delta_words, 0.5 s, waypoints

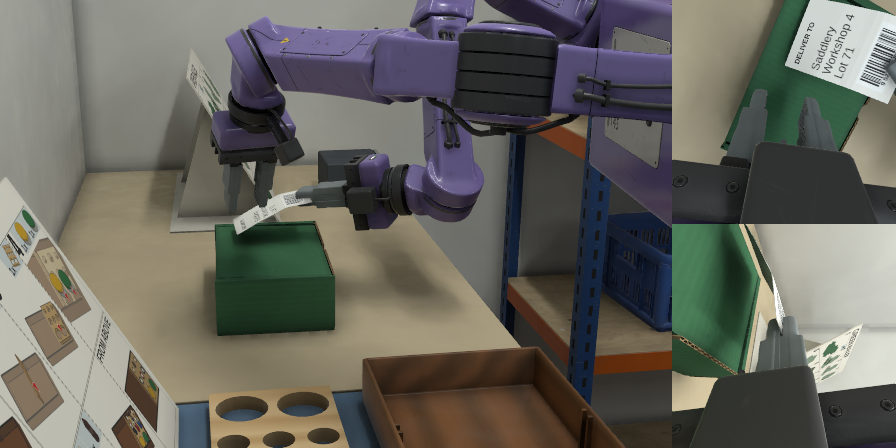R -40 350 1264, -92 16 36, -18 -98 -1, 0. L -118 324 1170, -15 91 38, 93 0 38, 30. Base. Camera 484, 0 30 96, 100 0 0

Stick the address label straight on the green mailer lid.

R right 3 near 37 tipaway 1 cw 3 close 1 L away 1 tipaway 0 B500500500
